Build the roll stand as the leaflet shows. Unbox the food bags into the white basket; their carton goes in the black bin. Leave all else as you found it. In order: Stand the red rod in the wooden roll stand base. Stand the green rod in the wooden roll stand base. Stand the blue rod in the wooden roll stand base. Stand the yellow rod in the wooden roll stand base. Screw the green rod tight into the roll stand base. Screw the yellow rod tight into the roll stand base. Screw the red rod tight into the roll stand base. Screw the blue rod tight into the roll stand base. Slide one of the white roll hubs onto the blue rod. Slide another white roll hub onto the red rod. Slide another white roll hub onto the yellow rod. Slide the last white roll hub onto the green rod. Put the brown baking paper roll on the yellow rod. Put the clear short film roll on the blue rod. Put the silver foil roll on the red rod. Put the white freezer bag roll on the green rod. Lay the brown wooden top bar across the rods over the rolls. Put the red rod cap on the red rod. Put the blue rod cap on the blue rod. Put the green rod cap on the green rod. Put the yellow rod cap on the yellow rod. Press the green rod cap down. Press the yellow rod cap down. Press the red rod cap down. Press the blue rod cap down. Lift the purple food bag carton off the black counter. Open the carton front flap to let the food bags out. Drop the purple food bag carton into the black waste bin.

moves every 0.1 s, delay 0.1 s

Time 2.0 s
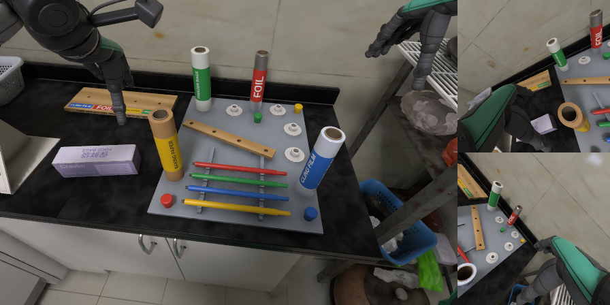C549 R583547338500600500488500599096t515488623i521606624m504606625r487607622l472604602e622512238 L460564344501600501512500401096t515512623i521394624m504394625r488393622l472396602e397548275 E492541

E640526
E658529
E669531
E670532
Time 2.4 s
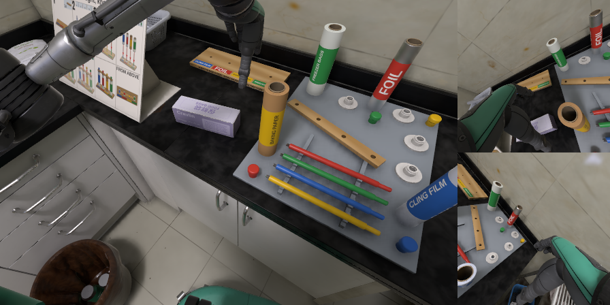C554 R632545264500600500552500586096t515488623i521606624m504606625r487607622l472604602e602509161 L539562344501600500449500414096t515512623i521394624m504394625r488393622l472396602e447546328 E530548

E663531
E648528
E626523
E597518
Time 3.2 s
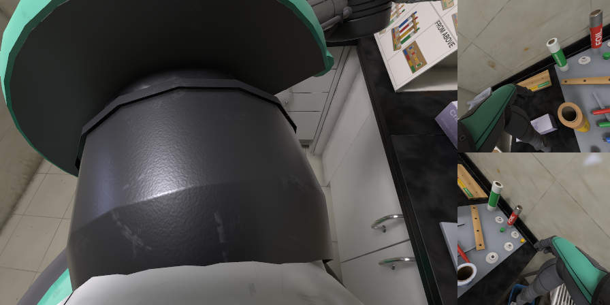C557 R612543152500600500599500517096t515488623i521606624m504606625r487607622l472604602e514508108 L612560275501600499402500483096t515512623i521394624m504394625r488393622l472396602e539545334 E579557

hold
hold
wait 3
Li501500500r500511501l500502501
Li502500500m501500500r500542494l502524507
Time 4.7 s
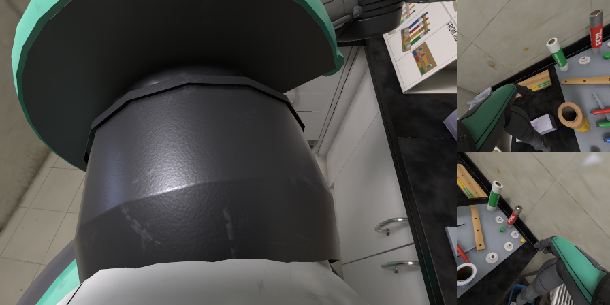C558 R612543151500600500599500516096t515488623i521606624m504606625r487607622l472604602e513508107 L612560274501600499401500483096t515512623i523394624m506394625r490461569l479462562e540545334 E580557

R499487500e503500497 L499486500r500500498e498496494
R499480500500500499500e503495496 L499480499500500499500l500499499e497490493
R498477500e505494497 L499477500e497486493
R499472500e507494498 L499473500r500499499l500499499e498484492
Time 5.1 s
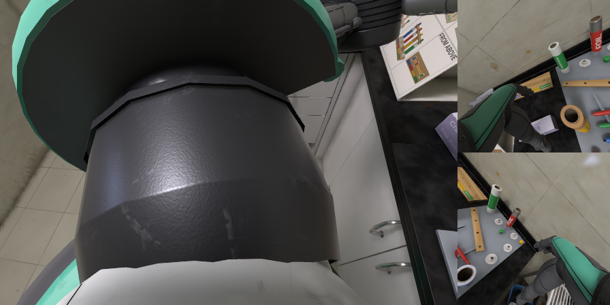C558 R614542152501600501599499516096t515488623i521606624m504606625r487607622l472604602e518515107 L615559275501600499401501483096t515512623i523394624m506394625r490461567l479461560e542549332 E580557

R500475500e506491499 L500476500e498483493
R501479500e503486499 L500479500e497483494
R500480500e499479500 L500480500e496482495
R500479500e497473500 L500479500e496482495
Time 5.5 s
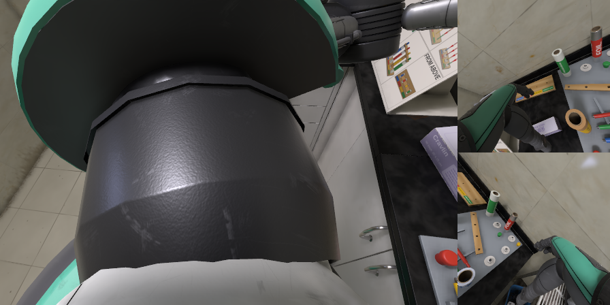C558 R617542152500600501599499516096t515488623i521606624m504606625r487607622l472604602e522518107 L618559275501600499401501483096t515512623i523394624m506394625r490460566l479461560e544551330 E580557

R500479500e497471501 L500480500e496481495
R500479501e497470501 L500480500e496481496
R500478501e496469501 L500479500e497481496
R500480501e497471501 L500479500e497482496
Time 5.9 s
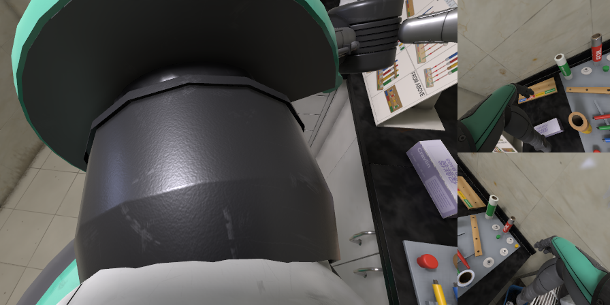C558 R620542153501600501599499516096t515488623i521606624m504606625r487607622l472604602e524515108 L621559275501600499401501483096t515512623i523394624m506394625r490460566l479461560e546552328 E580557

R501479500e497472501 L500479500e497481496
R500478500e498472501 L500478500e497481496
R500478500e498472501 L500479500e498481496
R500481500e498475501 L500481500e498482496
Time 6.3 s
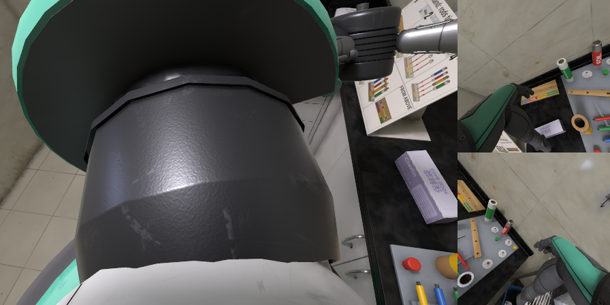C557 R622543153501600500599499516096t515488623i521606624m504606625r487607622l472604602e525511109 L623560276501600499401501483096t515512623i523394624m506394625r490460566l479461560e547553327 E580557

R501482500e499476501 L500482500e498483496
R501481500e499476501 L500481500e498483496
R500480501e499476501 L500480500e498483495
R500479501e500476500 L500479501e499483495
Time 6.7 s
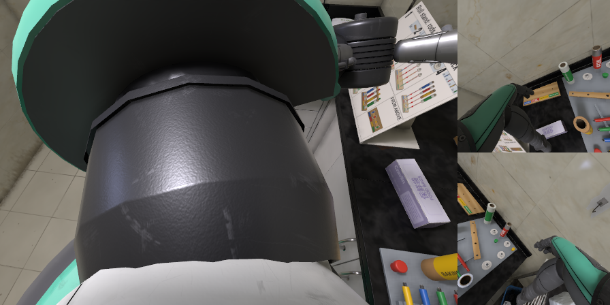C557 R624544154501600501599499516096t515488623i521606624m504606625r487607622l472604602e526511109 L625561276501600499401501483096t515512623i523394624m506394625r490460566l479461560e548556326 E580557

R500479500e500476500 L500480500e499483495
R500483500e500478500 L500483500500500501500e498485495
R500488500e500483499 L500487500e498489495
R500494500e501491500 L500493500e498497495
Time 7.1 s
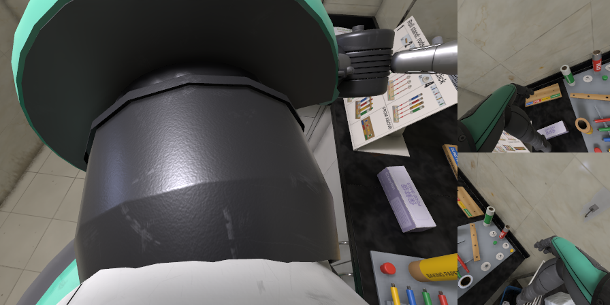C557 R625546154501600500599499516096t515488623i521606624m504606625r487607622l472604602e527511109 L626563276500600499401500483096t515512623i523394624m506394625r490460566l479461560e548558324 E580557

Re501498500 Le499502497
hold
L500499500
hold
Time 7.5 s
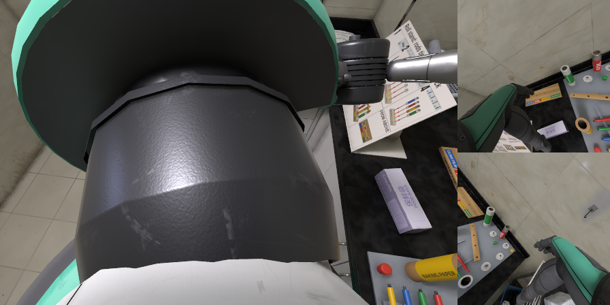C557 R625547154501600500599499516096t515488623i521606624m504606625r487607622l472604602e527511109 L626564276500600499401500483096t515512623i523394624m506394625r490460566l479461560e548559323 E580557

hold
B500501497
B501506490
B502512478
B503519466
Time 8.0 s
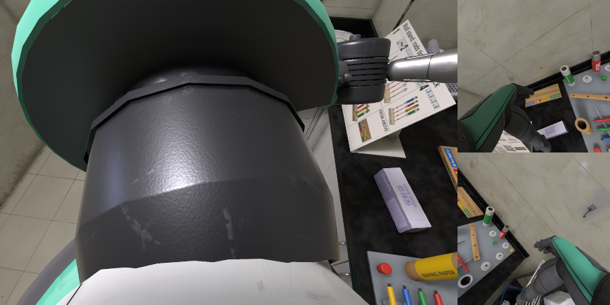C557 R625547154501600501599499516096t515488623i521606624m504606625r487607622l472604602e527511110 L626564276500600500401500483096t515512623i523394624m506394625r490460566l479461560e548559324 E580557

B504524454
B506530445
B507534436
B507538429
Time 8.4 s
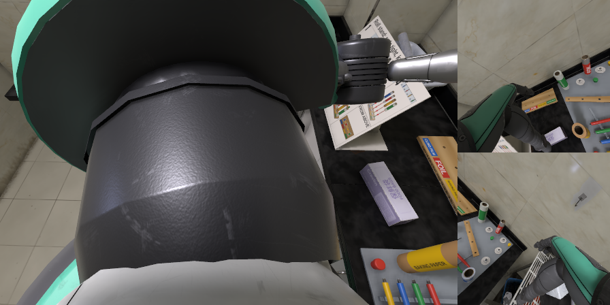C557 R625546154501600501599499516096t515488623i521606624m504606625r487607622l472604602e527511110 L626563276500600499401500483096t515512623i523394624m506394625r490460566l479461560e548559323 E580557

B508541423
B509543420
B510544418
B510544417
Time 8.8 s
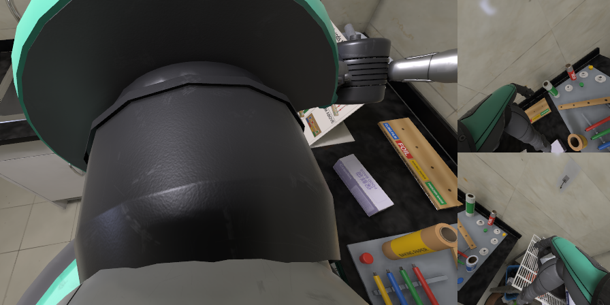C557 R625546154501600501599499516096t515488623i521606624m504606625r487607622l472604602e527511109 L626563276500600499401500483096t515512623i523394624m506394625r490460566l479461560e548559323 E580557

B509543419
R502500500500500501500 B508541423
R501500499 B508538429
B507534435
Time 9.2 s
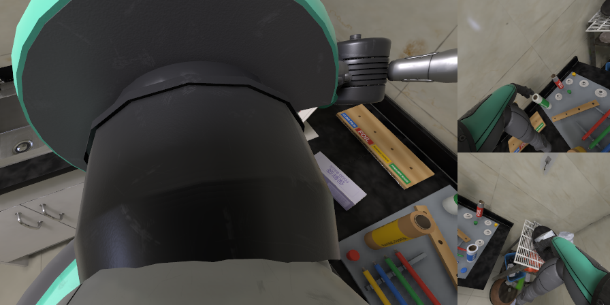C557 R625546154500600501599500516096t515488623i521606624m504606625r487607622l472604602e524510110 L626563276500600499401500483096t515512623i523394624m506394625r490460566l479461560e550559323 E580557

B506529444
B504524454
B503519465
B502513477
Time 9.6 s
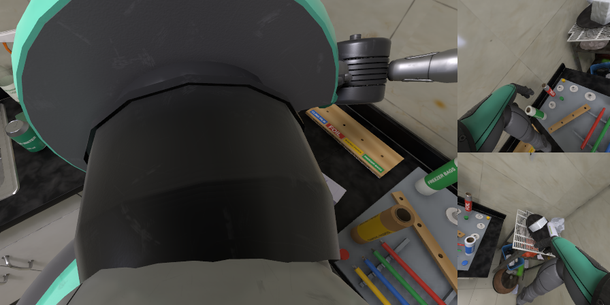C557 R625546154500600501599500516096t515488623i521606624m504606625r487607622l472604602e525510109 L626564276500600499401500483096t515512623i523394624m506394625r490460566l479461560e549559323 E580557

B501506489
hold
hold
hold
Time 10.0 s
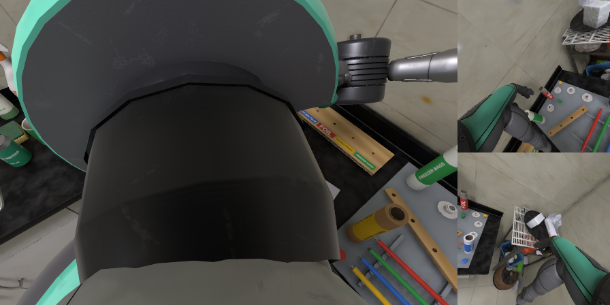C557 R625546154500600501599500516096t515488623i521606624m504606625r487607622l472604602e527510109 L626563276500600499401500483096t515512623i523394624m506394625r490460566l479461560e548559322 E580557

hold
hold
hold
E487496
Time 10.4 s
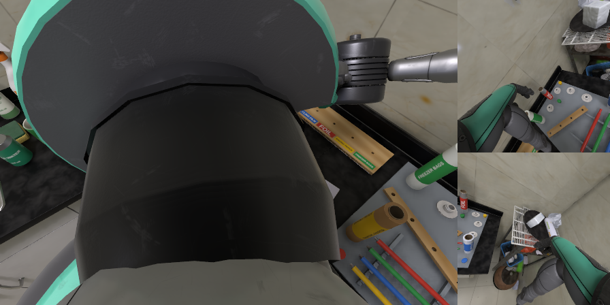C557 R625546154500600501599500516096t515488623i521606624m504606625r487607622l472604602e527510109 L626563276500600499401500483096t515512623i523394624m506394625r490460566l479461560e548559323 E580557

E460489
E425481
E392473
E372468
